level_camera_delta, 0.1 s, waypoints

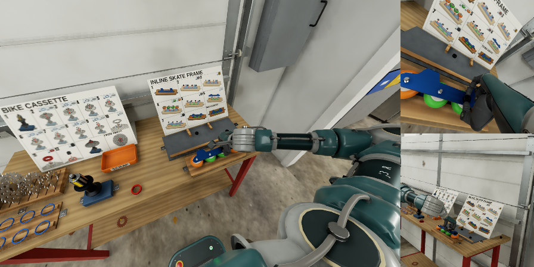R 107 524 369, 0 100 0, -17 0 99, 7, tips 17 32 106, 21 62 108, 6 45 63, -10 42 56, -22 42 51. Base. Head -23 48. Camera 575, 0 74 67, 100 0 0

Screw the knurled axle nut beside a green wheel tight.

R498500499500603500493t503511495i500487493m500499501r499501500l500500500 B500500501 E501500
